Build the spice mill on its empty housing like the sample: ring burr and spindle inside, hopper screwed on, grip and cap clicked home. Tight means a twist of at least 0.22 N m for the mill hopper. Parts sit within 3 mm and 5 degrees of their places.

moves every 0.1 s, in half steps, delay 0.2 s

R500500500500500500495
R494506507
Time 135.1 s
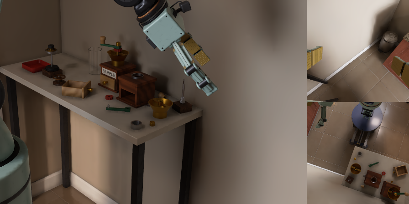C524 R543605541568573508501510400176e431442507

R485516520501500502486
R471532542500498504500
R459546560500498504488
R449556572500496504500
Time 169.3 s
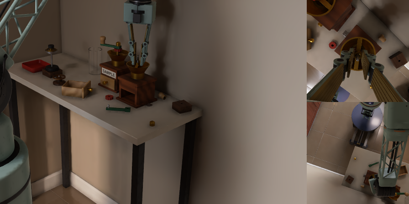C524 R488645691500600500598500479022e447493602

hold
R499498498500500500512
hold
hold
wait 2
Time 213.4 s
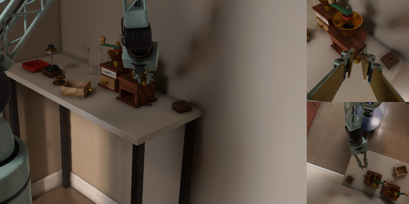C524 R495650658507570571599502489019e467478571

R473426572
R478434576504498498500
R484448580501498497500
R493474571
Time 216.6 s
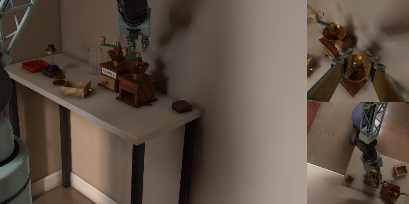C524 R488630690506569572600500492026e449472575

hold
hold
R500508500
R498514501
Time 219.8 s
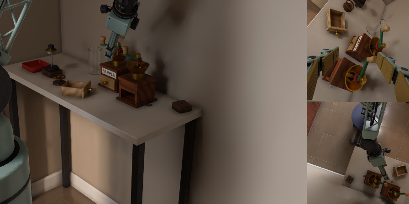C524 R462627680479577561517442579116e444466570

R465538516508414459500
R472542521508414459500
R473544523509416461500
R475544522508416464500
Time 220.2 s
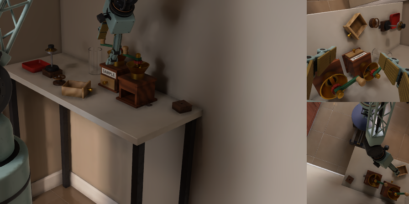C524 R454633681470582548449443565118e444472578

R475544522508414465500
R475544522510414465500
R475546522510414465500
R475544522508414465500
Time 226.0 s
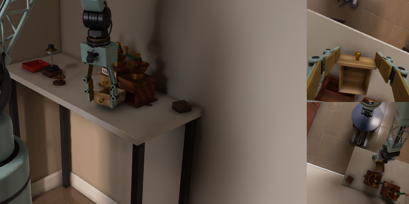C524 R455677656505600507414500552096e434487601

R511510506
R505506506
R504502505
R503502503
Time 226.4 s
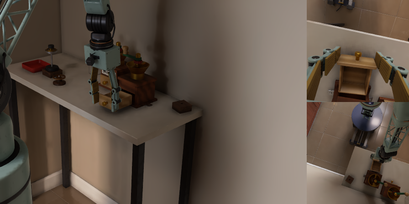C524 R458680655506600506423501563096e436489602

hold
hold
hold
R502502508
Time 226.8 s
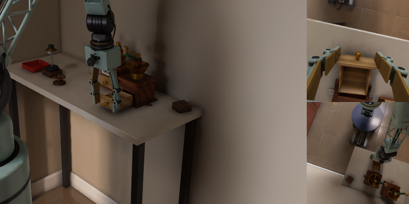C524 R459680656506600506423501563096e436489603

R504504514501500502500
R507504515
R506502508
R505500502
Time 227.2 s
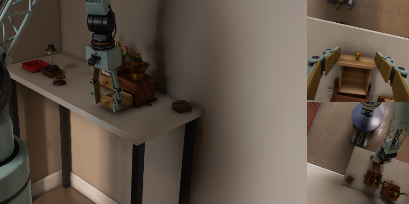C524 R459681658505600506423500563097e437490603

R507500501
R508500503
R508500507500502500500
R506500517500508500500
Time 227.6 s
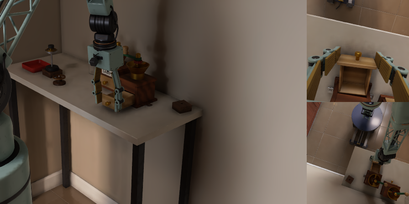C524 R461681658505600507423500563096e438491603

R508500527500510500500
R518500536502510499500
R530500541502506499500
R537500542
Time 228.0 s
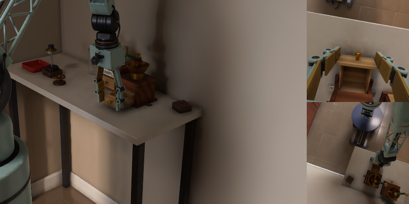C524 R462681662505600506426500567096e438492605

R537500542
R538500540
R538500540
R529500531
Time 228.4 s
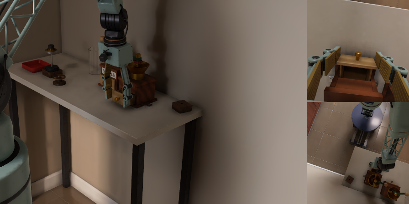C524 R470681671505600506427500569096e442497607

R518500520
R507500510
hold
hold
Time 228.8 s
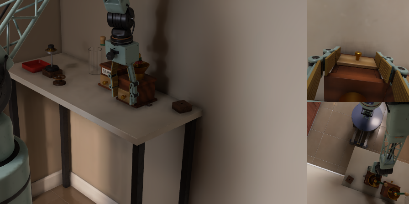C524 R475681677506600506427500569096e445500609

hold
R500500500498500501517
hold
hold
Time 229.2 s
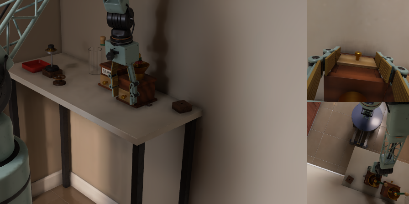C524 R475681677506600506427500569097e445500609

hold
hold
hold
R496500495
R487500486
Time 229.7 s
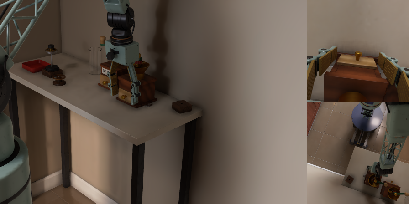C524 R475681677506600506427500569114e445500609

R474492472
R464478459500498500500
R457460454498496501504
R456446452496496502500
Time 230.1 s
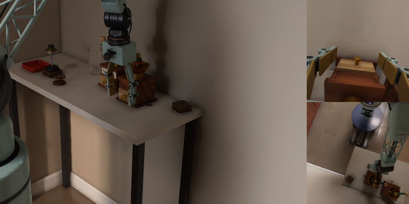C524 R470679672506600507427500568114e442496607

R457444454495496502506
R462448456495496502500
R469458466495496502500
R478470477
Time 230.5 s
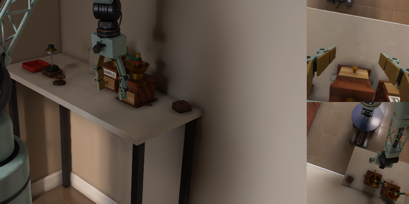C524 R462669663506600506425500566120e437487600

R487482486496498502500
hold
hold
hold
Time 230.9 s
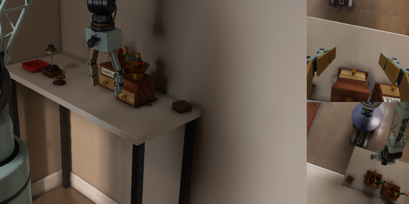C524 R458663659505600505424501565120e433480594

hold
hold
hold
hold
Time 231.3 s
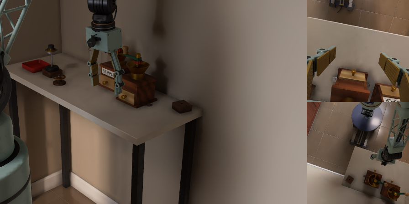C524 R458664659505600504424501565120e433480594

hold
hold
hold
hold
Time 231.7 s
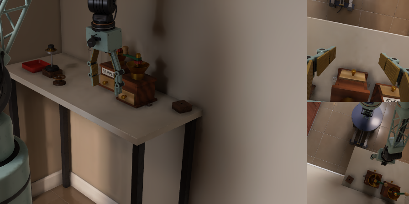C524 R458664659505600504424501565120e433480594

hold
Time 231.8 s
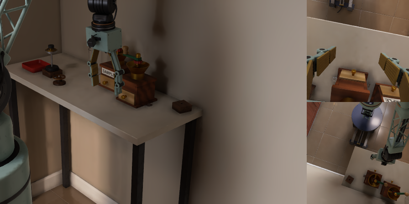C524 R458664659505600504424501565120e433480594

hold
hold
hold
hold
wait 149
done
